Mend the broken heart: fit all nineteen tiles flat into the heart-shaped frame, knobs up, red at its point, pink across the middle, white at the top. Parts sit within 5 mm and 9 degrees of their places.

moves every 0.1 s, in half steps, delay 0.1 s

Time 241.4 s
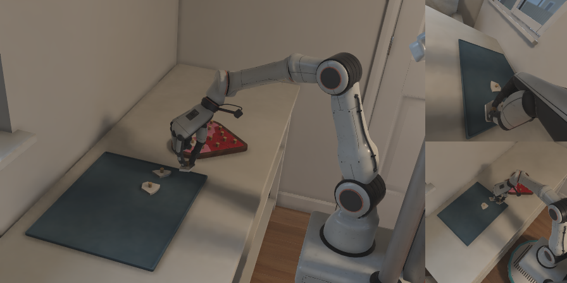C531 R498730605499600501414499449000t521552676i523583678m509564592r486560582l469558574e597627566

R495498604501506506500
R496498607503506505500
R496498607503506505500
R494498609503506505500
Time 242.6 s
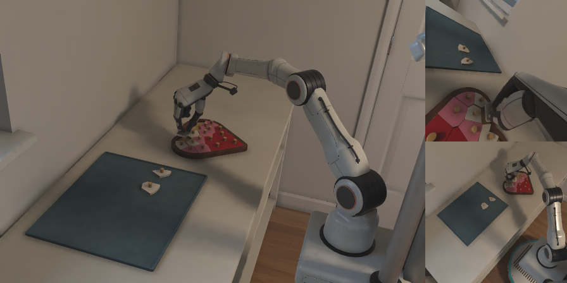C531 R493734669489599503409491460000t521552676i523583678m509564592r486560582l469558574e585655601

R501506496
hold
hold
hold
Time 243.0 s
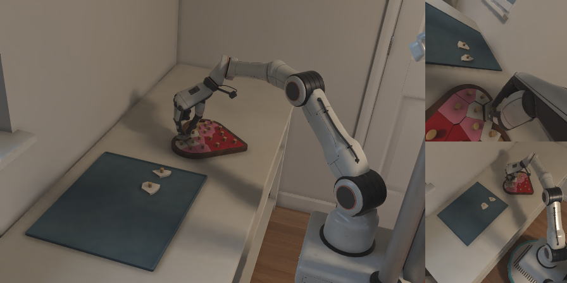C531 R493737670489599503409491460000t521552676i523583678m509564592r486560582l469558574e585655602

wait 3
R500498497
hold
R501496496
Rt501505498r500501499
hold
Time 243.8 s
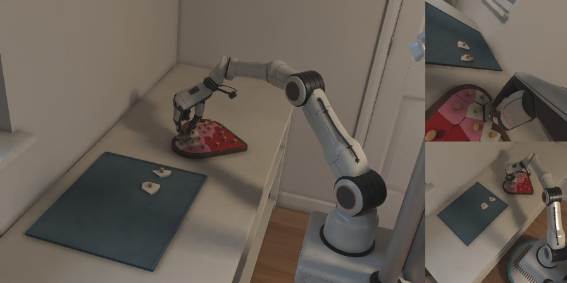C531 R493737669489599503409491460000t521552676i523583678m509564592r486560582l469558574e585655601

R501498498
hold
hold
hold
R501500498502496504500
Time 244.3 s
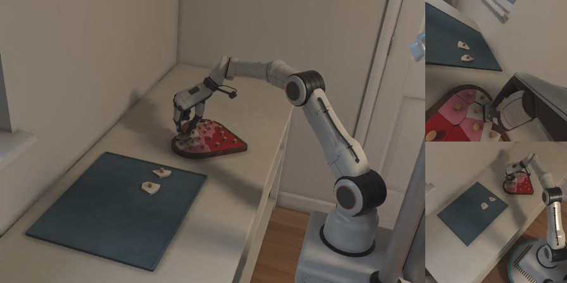C531 R493737669489599503409491460000t521552676i523583678m509564592r486560582l469558574e585655601

R503504497502494507500
R503506497
R503506497502500501500
R505506497
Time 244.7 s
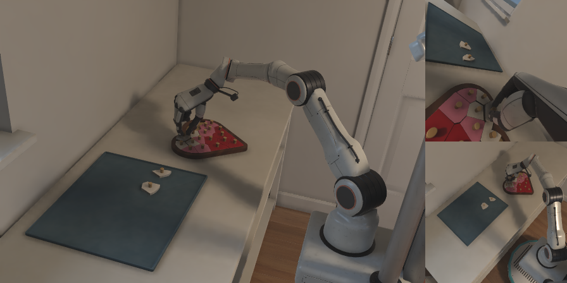C531 R493738669486599504410489458000t521552676i523583678m509564592r486560582l469558574e585655601

R509502495
R505500497498500496500
R498502499496500492500
R494506501494500488500
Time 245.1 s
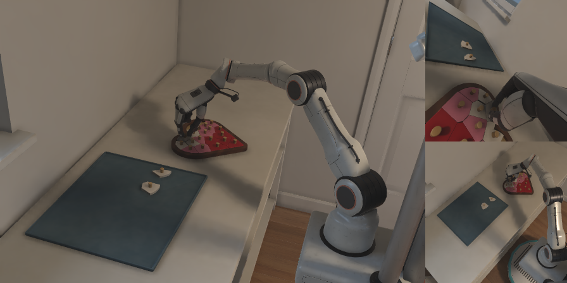C531 R494739669488599504410490458000t521552676i523583678m509564592r486560582l469558574e586654601

R494502501494500488500
R497502500496500489500
R498502499496500492500
R498500499
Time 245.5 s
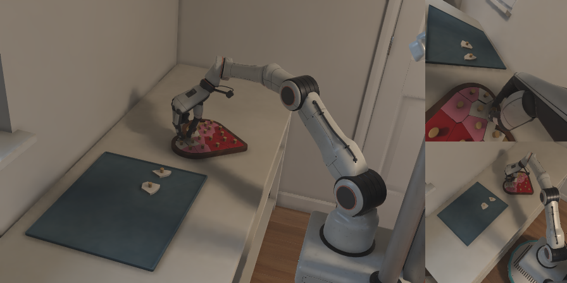C531 R493741669497600500409497458000t521552676i523583678m509564592r486560582l469558574e582660604

hold
hold
Rt501504499i500497499
R498496499t500501500i500499500
Rt500499500i500501500
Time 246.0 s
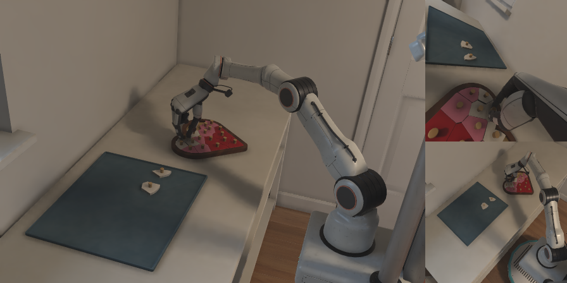C531 R493741669497600499409497458000t522552676i523583678m509564592r486560582l469558574e581662605

R500494500t500499500i500501500
R501482498t500498500i500502500
R501466496
R496444479501508498500
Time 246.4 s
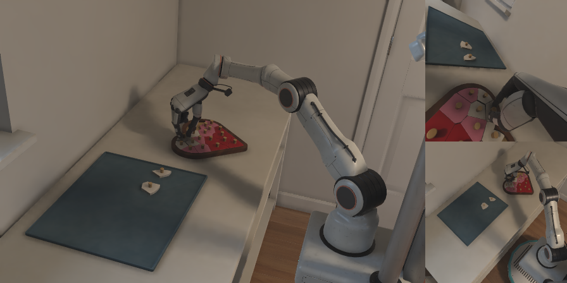C531 R493740669497600499409497458002t521550676i523584678m509564592r486560582l469558574e581662605

R489434460501516498500t500498500m500500503r500497504l500498505
R482450439501526498500t500498500m500496506r500497505l500499505
R481478425500532497500t500498500i499501500m500497507r500496505l500499503
R477494417498536499500m499500504r500498505l501500502
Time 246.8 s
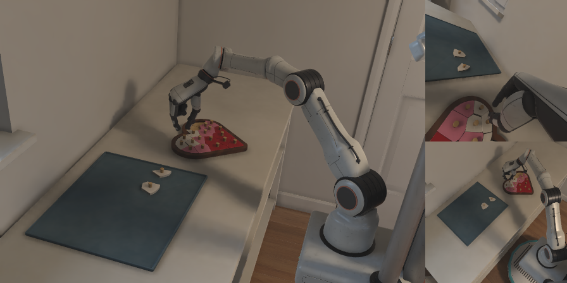C531 R490728662498600500405498469005t521548676i523586678m510562595r486558585l469557578e584650596

R477498414500538500500m499500504r500500503l501500502
R478496416503536500500m500500503r500500503l501500502
R478496416503536500500m500499504r500500503l500500502
R477498414500538500500m500500503r500500503l500500502
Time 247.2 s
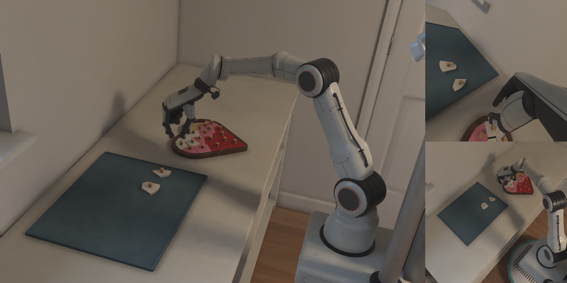C531 R486728646499600499400499493005t521547676i522587678m509561600r486556590l469557580e588636579

R477498417500536500500m500501503r500501502l500500502
R478496423501534498500i501500500m499501502r500501502l501500502
R480498427501532498500m499501502l501499502
R481502431500530500500
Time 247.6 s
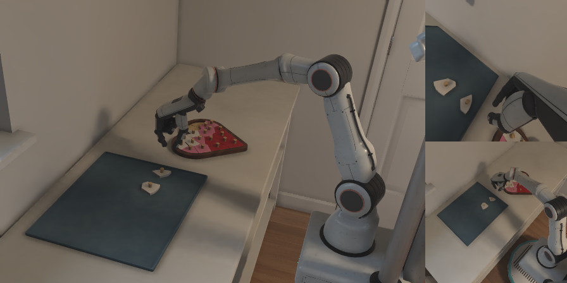C531 R480728626500600500403500525005t521547676i522587678m509561604r486556593l469557583e593629566

R485506436500528500500m500501501
R488510452500520500500
R492516468500512500500
R497516487i499500500
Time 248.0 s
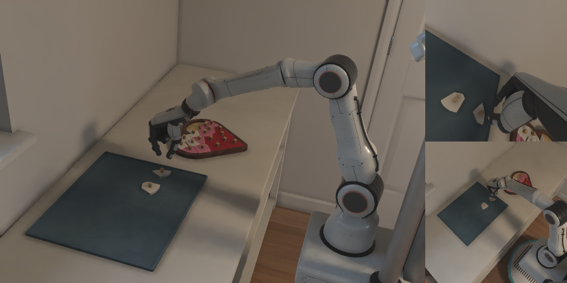C531 R477729613500600500410500544006t521547676i523587678m509562605r486557594l470556584e594626558

R503508497
hold
R503498500
hold
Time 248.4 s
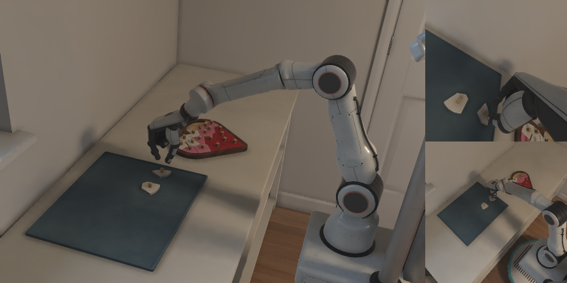C531 R476732611500600500411500545006t521547676i522587678m509562606r486557594l470556584e593627558

hold
hold
R502498501500502500500
R503498503
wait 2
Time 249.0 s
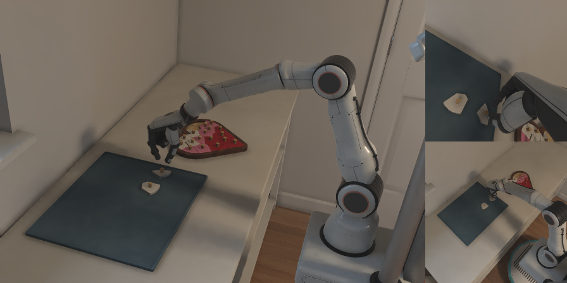C531 R476732611500600500411500546006t521547676i522587678m509562606r486557594l470556584e593627558

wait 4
R501512496
R500526490
R502536491
R501534496
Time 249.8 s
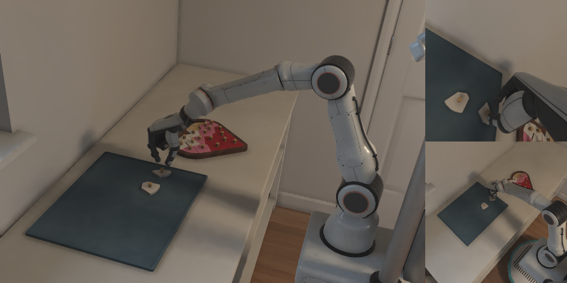C531 R476735610500600500411500546006t521547676i522587678m509562606r486557594l470556584e592627558

R503532497
R501524498
R503510500
R503502500
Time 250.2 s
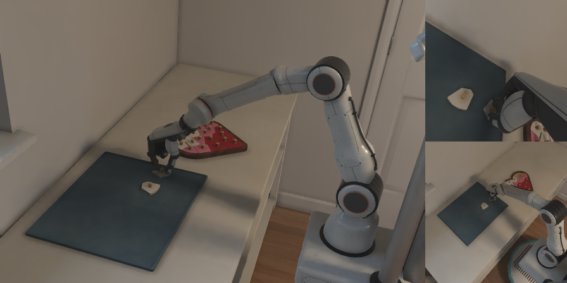C531 R476742610500600500411500546006t521547676i522586678m509562606r486557594l470556584e590628559

Ri500501500
Rt500502500i500498500
Rt500504500i501496500m499500500
hold
Rt500504500i501495500
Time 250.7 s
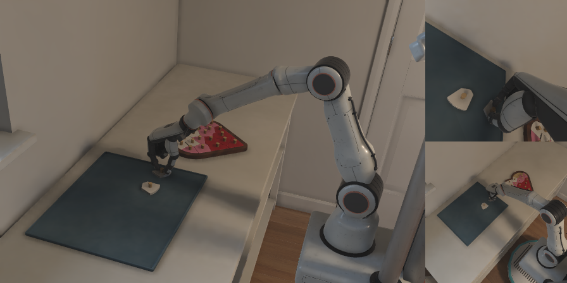C531 R476742610500600500411500546004t521548676i522585678m509562606r486557594l470556584e590628559

Rt500499500i500496500
Rt500501499i499498499m501500499
Rt501505498i500495498m501500496r500501496l500500497
Rt501507498m501500495r500500496l501500496
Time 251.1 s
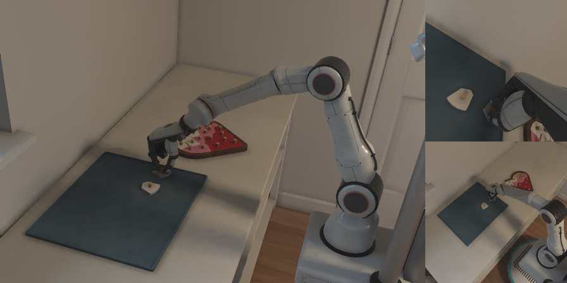C531 R476742610500600500411499546001t521549676i523582678m508562605r486557594l470556584e590628559

Rm500500495r500500496
R503492500m500500495r500500496l501501496
R503480500m500500496r500500496
R503462500m500500496r500501496l500501497
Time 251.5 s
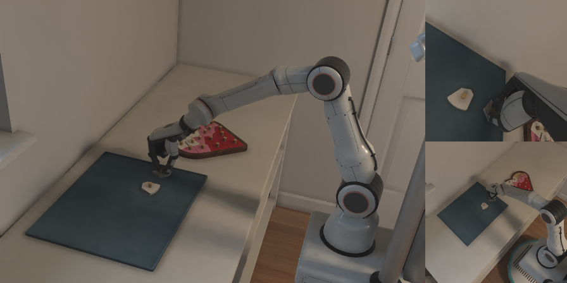C531 R476742610500600500411500546000t521550676i523581678m509562599r486557589l470556580e590628559

R503450500t500505499m500500496r500501496l500501497
R500454500
R500464500m500500496r499501497l500501498
R501482498
